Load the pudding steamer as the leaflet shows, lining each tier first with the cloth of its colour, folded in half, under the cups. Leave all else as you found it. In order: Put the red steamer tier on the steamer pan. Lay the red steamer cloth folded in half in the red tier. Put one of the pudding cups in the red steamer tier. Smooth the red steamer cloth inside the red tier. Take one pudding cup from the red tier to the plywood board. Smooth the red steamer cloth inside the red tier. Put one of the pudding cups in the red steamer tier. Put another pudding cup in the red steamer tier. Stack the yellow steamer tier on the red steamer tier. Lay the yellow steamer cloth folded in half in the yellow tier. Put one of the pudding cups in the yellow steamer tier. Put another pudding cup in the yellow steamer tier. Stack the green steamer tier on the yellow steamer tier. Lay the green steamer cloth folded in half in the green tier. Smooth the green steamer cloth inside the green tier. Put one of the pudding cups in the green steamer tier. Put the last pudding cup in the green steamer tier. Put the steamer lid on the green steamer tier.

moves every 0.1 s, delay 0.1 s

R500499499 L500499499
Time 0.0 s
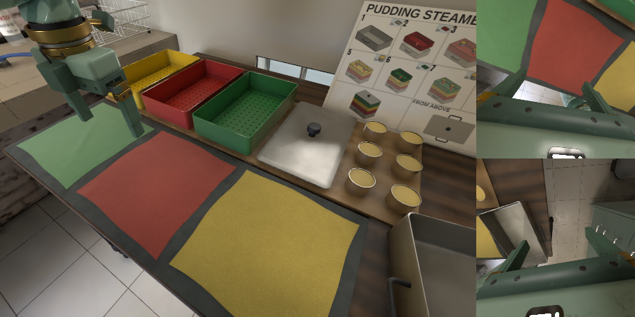C546 R627539251499600500592501462110e565513274 L445560328500600501593500462110e382521293 E523546

E490497
E465490
E432481
E402473
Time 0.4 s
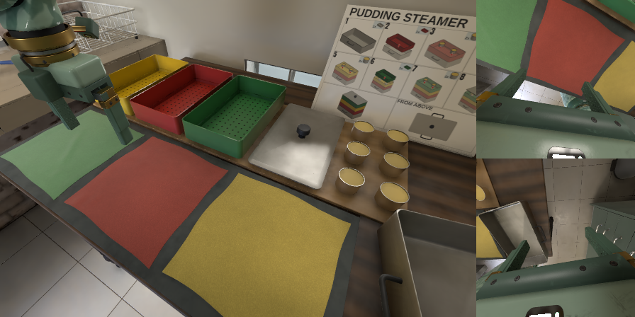C545 R625539261499600500595501469110e561514278 L437560322500600501595500470110e378521282 E518545

E385468
E387469
E407474
E441484
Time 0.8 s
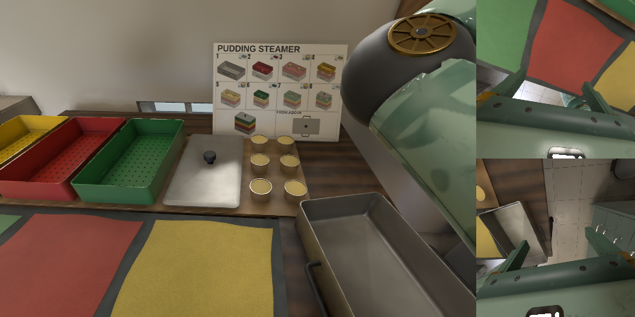C537 R597542313499600500599501517110e532516299 L401563281500600501599500517110e367524219 E491537

hold
hold
hold
hold
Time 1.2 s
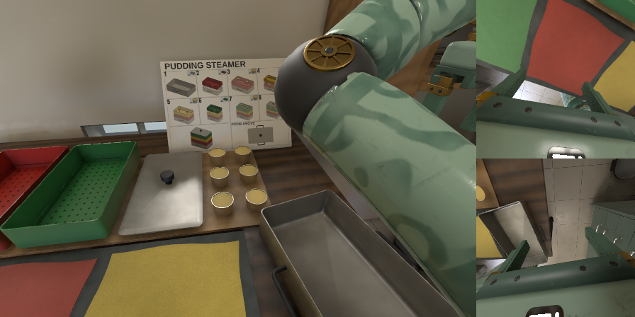C535 R583543326499600500595501531110e521517303 L395564266500600501595500531110e370525199 E482535

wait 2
E499501
E496516
E490545
E483576
E478597
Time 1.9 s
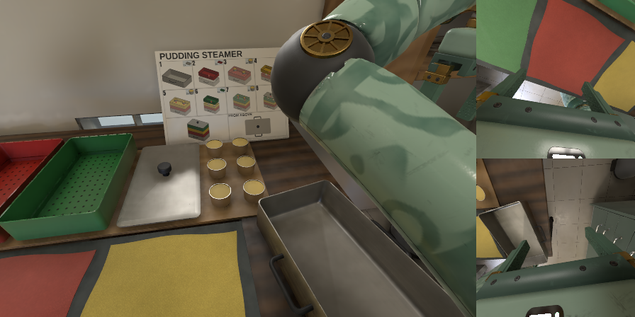C539 R581542328499600500595501533110e520516304 L394562264500600501594500533110e371523197 E481539

E478598
E482577
hold
hold
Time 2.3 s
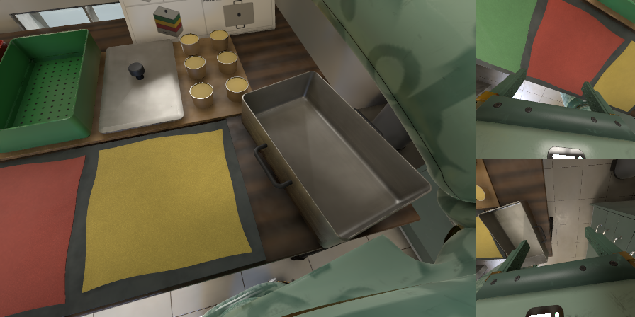C562 R572534340499600500591501541110e513508310 L391555260500600501591500541110e374516191 E476562

hold
hold
hold
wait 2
R500498499 L500498499
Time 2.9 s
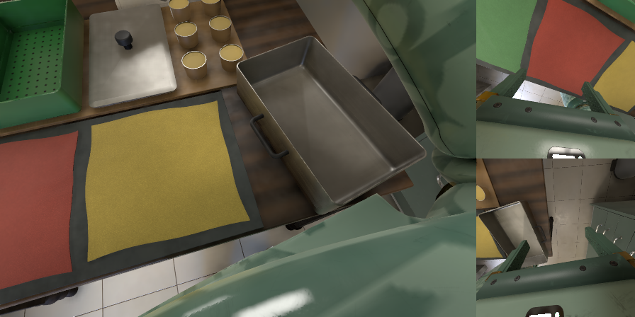C566 R571533342499600500591501542110e512507311 L391554259500600501591500542110e375515190 E475566

R501493498e501495498 L500492499e500497499
R501484498501500500500e504488496 L501484498501500500500e500492499
R501477498e505481494 L501477498501500501500e501484499
R501473497e506477492 L500473498e502478499
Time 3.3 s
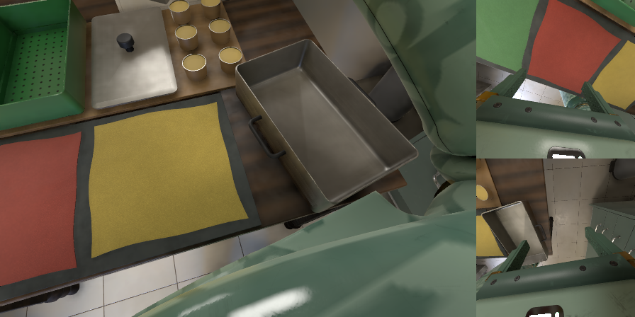C566 R570532344500600500591500542110e512508312 L390553261500600502591500542110e374517191 E475566

R501474499e506477493 L501473499e503477500
R500478500e506481494 L500478500e503480499
R500483500e504485495 L500483500e502483499
R500482500e505483495 L500481500e502481499
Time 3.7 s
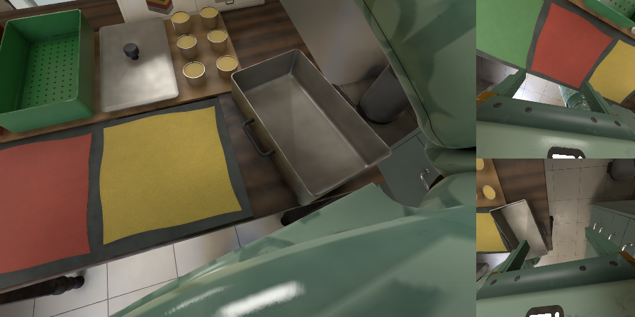C566 R568531348500600500591500542110e512508314 L388551265499600502591500542110e373517196 E475566

R500479500e505481494 L500479500e503479499
R500482500e505483495 L500482500e502481499
R499487501e504487496 L500486500e502484500
R499491501500500500500e503492498 L500491501500500500500e501488500
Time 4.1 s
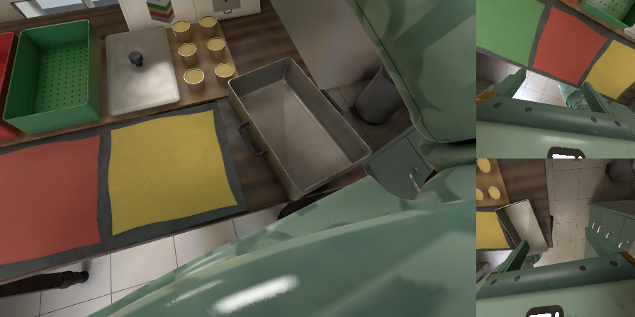C566 R565532353499600500591500542110e512510316 L386553270499600501591500542110e372518201 E475566

R500497501 L500497501e500497501
L500500501500500500500e500500500
L500500500
L500498499500500500500
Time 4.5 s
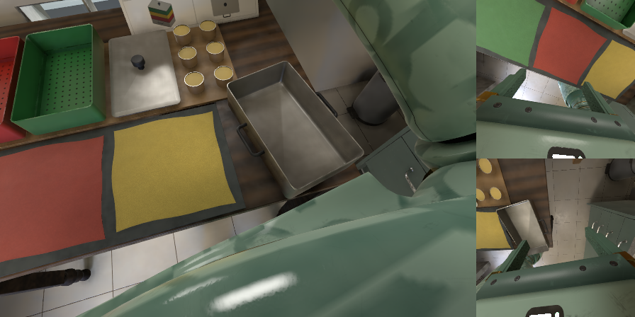C566 R565535355500600500591500542110e512512317 L385555272499600501591500542110e371518202 E475566

hold
E505499
E524490
E555477
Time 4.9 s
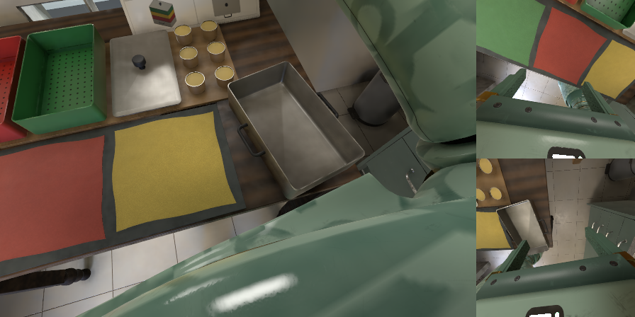C566 R566534354500600500591500541110e513512317 L385555274500600501591500541110e371518204 E476566

E589462
E616450
E631442
E632442
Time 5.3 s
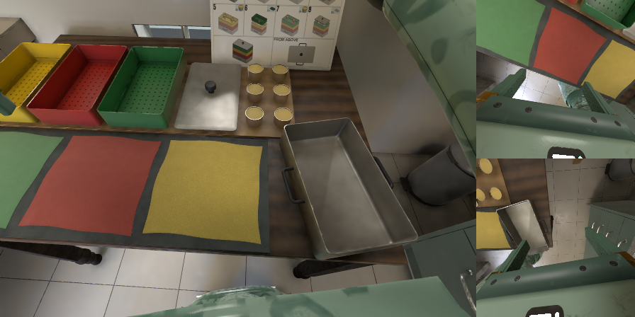C556 R606537318500600500600500503110e543514303 L409558312500600501600500504110e369521253 E498556

E619448
E593460
E558475
hold
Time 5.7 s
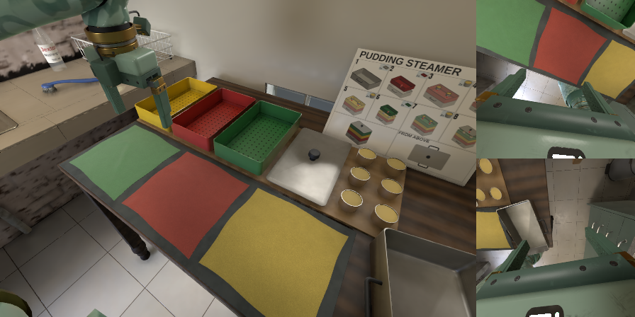C544 R635541255500600500590500456110e572519272 L458562344500600501590500456110e395525310 E526544

hold
hold
hold
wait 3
B501506494
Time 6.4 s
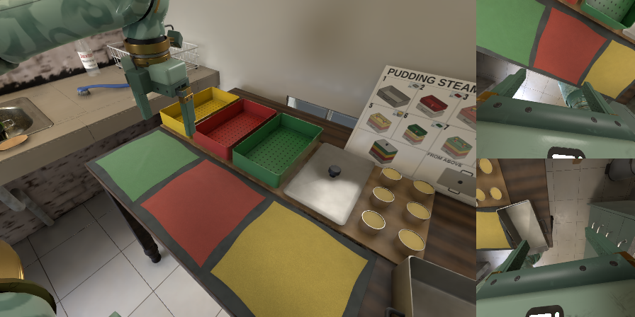C542 R636542246500600500587500450110e574519267 L465563346501600501587500450110e400526317 E530542

B503518483
R498499501 B506530471
B509540461
B511549452
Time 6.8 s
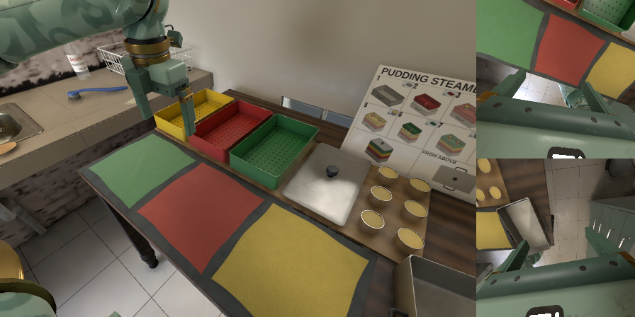C542 R636542246500600501587501450110e574519268 L465562346500600501587500450110e400526317 E530542

B512554447
B513556445
B513555446
B511551451
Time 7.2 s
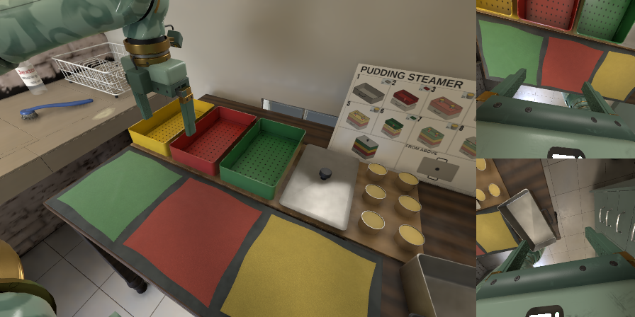C542 R636542246500600501587500450110e575519268 L465562346501600501587500450110e400526317 E530542

B509543459
B507532469
R501500498500500501500 B504519481
B501507493
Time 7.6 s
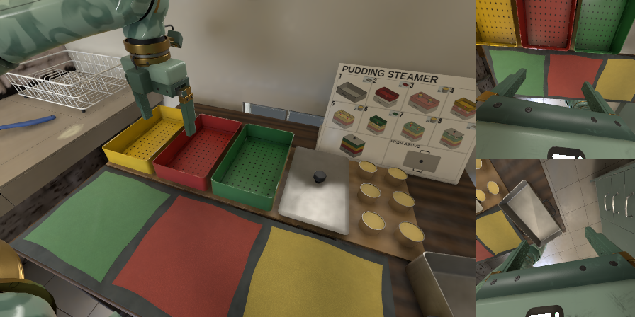C542 R636542246500600500587500450110e575519267 L465563346501600501587500450110e400525316 E530542

hold
hold
hold
hold
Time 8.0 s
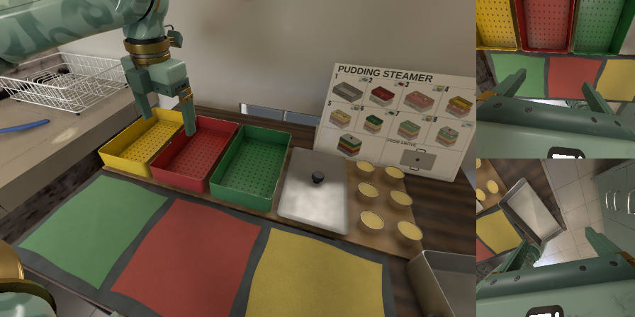C542 R636542246499600500587501450110e574519268 L465562346500600501587500450110e400526317 E530542

hold
hold
hold
hold
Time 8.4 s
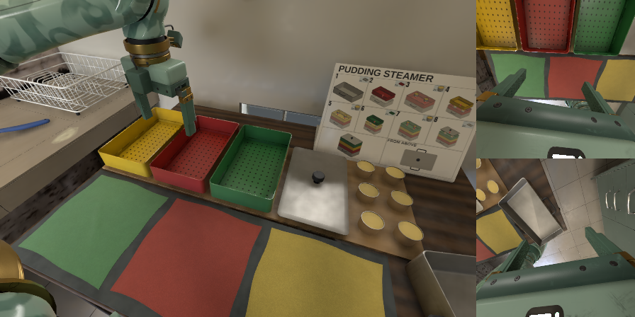C542 R636542246499600500587501450110e575519267 L465563346501600501587500450110e400526317 E530542

E508500
E524500
E534500
E530500
hold
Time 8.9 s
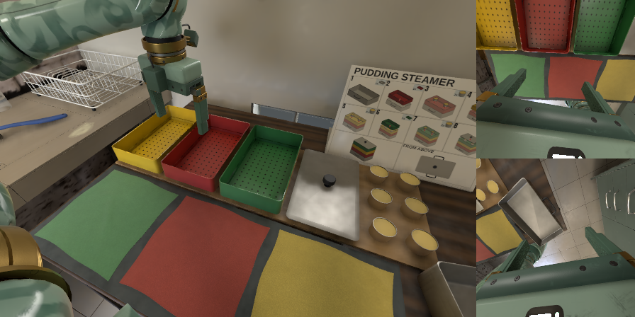C542 R637542236499600500583501444110e577519262 L474563348501600501583500444110e407526324 E534542

hold
hold
hold
hold
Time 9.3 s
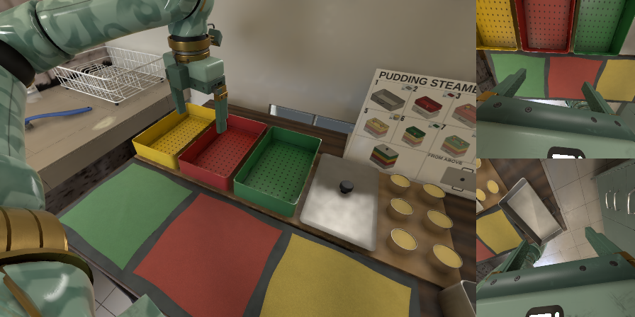C542 R637542228499600500579501439110e579519257 L481563350501600501579500439110e413526330 E538542

hold
L499504506501499500494
L498510514501499499481
L497517521502498498500
L496521527503497498488
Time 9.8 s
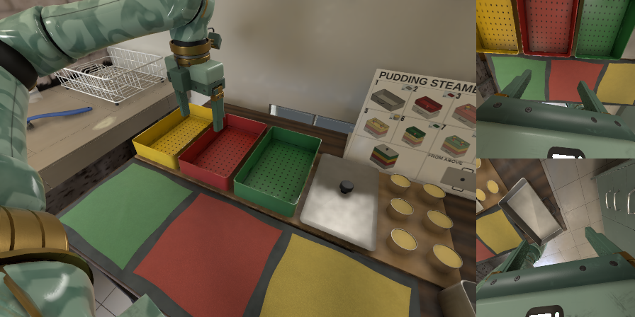C542 R637542228499600501579501439110e579519257 L481566354501600502580500440091e413527330 E538542

L496522530503497498500
L496523530503497498487
L496523530504497498500
L496523530504497498487
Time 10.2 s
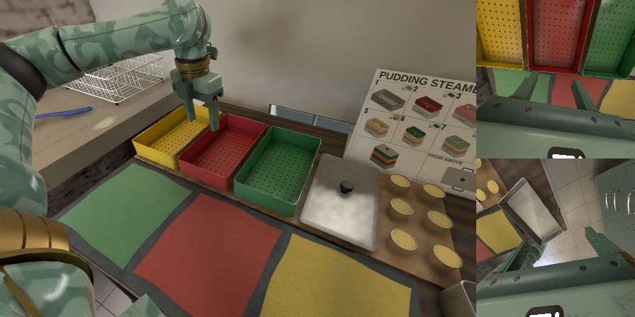C542 R637542228499600501579501439110e579519257 L479576367504600506583500444066e413532331 E538542

L496522531503497498500
L496522531503497498488
L496523530504497497500
L496523530504497497487
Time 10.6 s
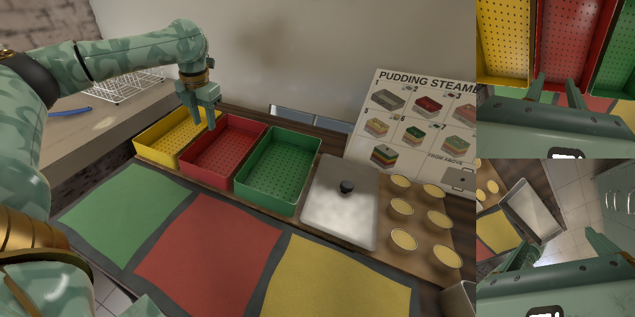C542 R637542228499600501579501439110e579519257 L477587381506599510585500447041e415535332 E538542

L496522531504497498500
L496522530504497498491
L497520527504497498500
L497517524503498498495
